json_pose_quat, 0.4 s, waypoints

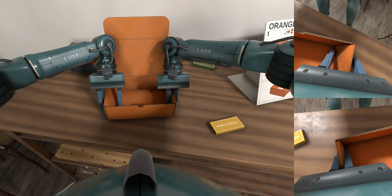R 453 -107 27, -46 -1 -89, -2 100 0, 10. L 447 116 38, -48 -2 -88, -3 100 -1, 52. Base. Head -2 47. Camera 106 -3 442, 68 -2 -73, -3 -100 0
{"right": {"position": [0.453, -0.107, 0.027], "rotation": [0.239, 0.012, -0.971, 0.003], "gripper": 0.010}, "left": {"position": [0.447, 0.116, 0.038], "rotation": [0.246, 0.014, -0.969, 0.009], "gripper": 0.052}, "base": [0.000, 0.000, 0.000], "head": [-0.034, 0.821]}

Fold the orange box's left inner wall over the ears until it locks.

{"right": {"position": [0.450, -0.109, 0.013], "rotation": [0.274, 0.010, -0.962, 0.003], "gripper": 0.009}, "left": {"position": [0.445, 0.116, 0.033], "rotation": [0.257, 0.015, -0.966, 0.006]}}
